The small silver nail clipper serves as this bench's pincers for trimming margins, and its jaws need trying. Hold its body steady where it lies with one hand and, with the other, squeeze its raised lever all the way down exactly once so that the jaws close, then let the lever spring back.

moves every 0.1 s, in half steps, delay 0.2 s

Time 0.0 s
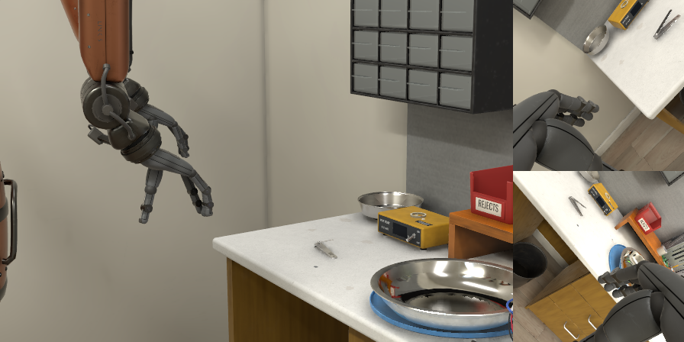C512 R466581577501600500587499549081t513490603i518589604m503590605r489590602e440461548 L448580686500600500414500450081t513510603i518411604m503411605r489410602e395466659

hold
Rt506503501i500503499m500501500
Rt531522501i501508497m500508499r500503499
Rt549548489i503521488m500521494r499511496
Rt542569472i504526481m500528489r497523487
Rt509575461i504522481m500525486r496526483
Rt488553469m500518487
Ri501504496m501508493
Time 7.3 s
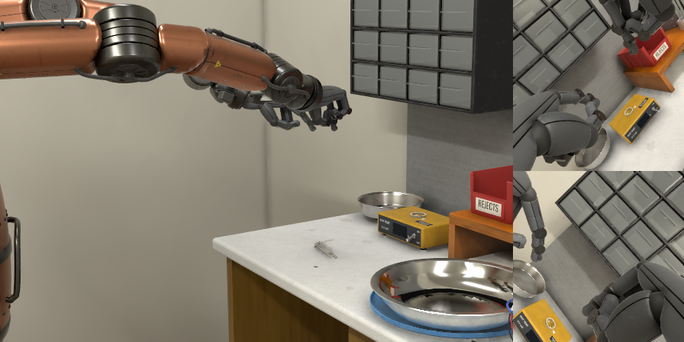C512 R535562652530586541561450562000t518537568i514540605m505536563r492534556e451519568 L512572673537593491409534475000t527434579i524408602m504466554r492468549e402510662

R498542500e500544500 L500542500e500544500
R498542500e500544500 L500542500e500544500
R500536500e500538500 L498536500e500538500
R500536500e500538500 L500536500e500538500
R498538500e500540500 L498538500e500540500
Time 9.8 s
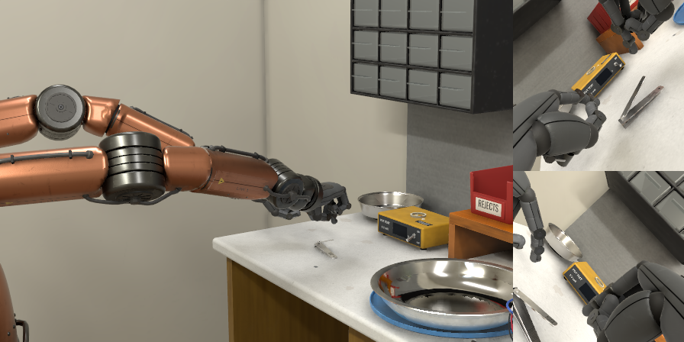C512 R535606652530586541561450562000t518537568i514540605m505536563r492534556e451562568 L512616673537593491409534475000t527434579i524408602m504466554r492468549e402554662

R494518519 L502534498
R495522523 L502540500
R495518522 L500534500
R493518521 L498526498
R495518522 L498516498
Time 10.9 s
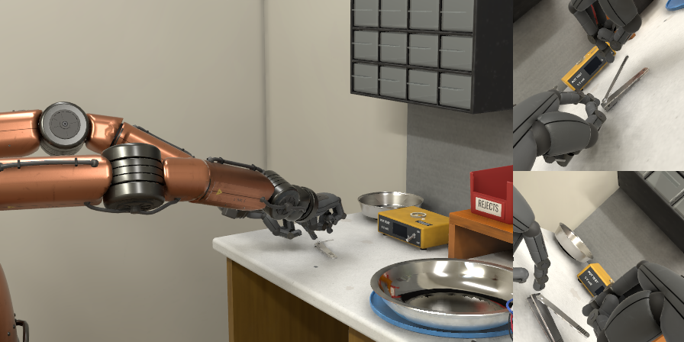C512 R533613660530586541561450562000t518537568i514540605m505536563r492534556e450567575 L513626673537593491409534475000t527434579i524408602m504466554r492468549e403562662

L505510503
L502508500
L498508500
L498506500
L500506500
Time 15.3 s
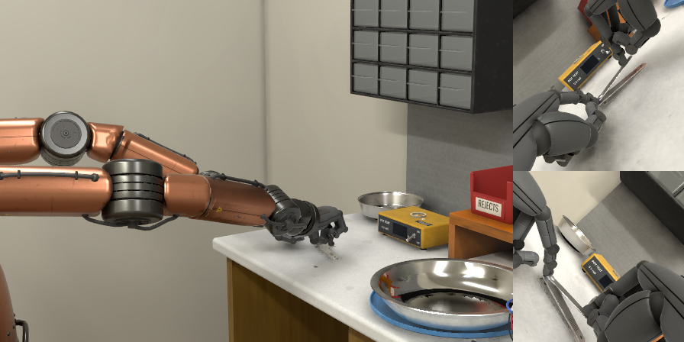C512 R534617657530586541561450562000t518537568i515539604m505536563r492534556e450570573 L514628672537592491409534475000t527434579i524407601m504466554r492468549e404566660

R500454498 L500500500
R496448489 L498494500i499504502
R494444480 L498482500
R489446473 L493462503
R488448469 L485442505i500499500
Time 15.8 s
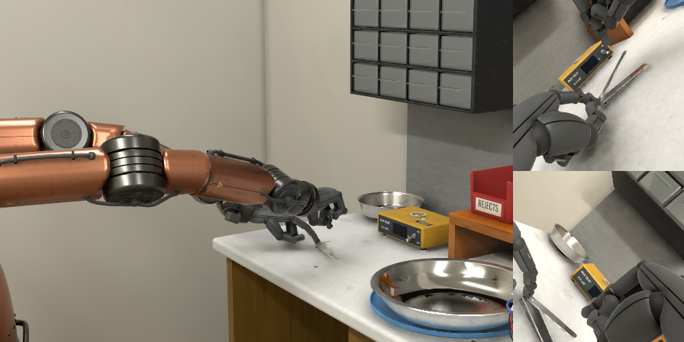C512 R533606656530586541561450562000t518537568i515537604m505536563r492534556e450559570 L514627672537592491409534475000t527434579i524409602m504466554r492468549e404565661

R487454465 L473426511i500497499
R486462462 L464422515
R485468464 L459424518
R488474471 L457434517
R491482476 L462448516
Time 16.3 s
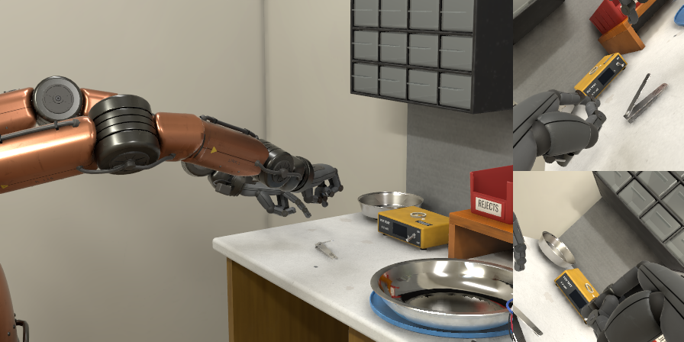C512 R530594646530586541561450562000t518537568i515537604m505536563r492534556e449545559 L508610675537592491409534475000t527434579i524408602m504466554r492468549e398542665

R494486482 L469464512
R496492489 L482482506
hold
hold
hold
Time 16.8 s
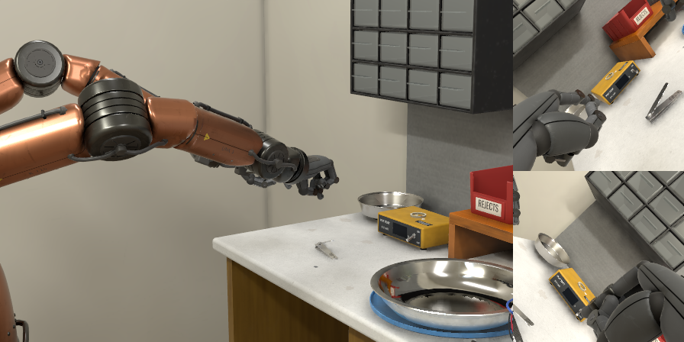C512 R528590641530586541561450562000t518537568i515537604m505536563r492534556e448541555 L500600678537592491409534475000t527434579i524408602m504466554r492468549e392533668

hold
hold
hold
hold
hold
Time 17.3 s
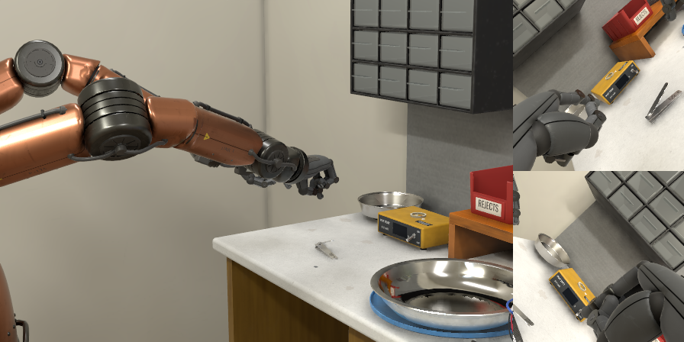C512 R528590641530586541561450562000t518537568i515537604m505536563r492534556e448541555 L500600678537593491409534475000t527434579i524408602m504466554r492468549e392533668

hold
hold
hold
hold
hold
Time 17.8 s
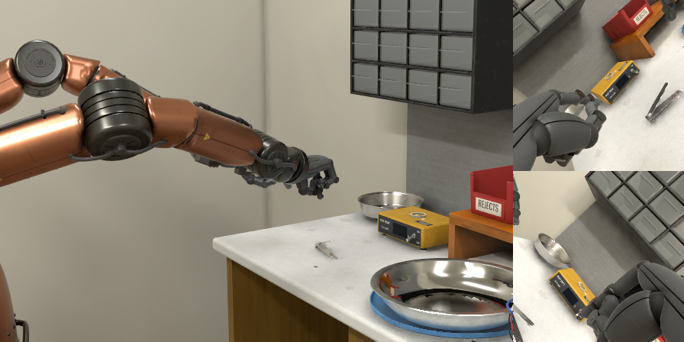C512 R528590641530586541561450562000t518537568i515537604m505536563r492534556e448541555 L500600678537593491409534475000t527434579i524408602m504466554r492468549e392533668

done
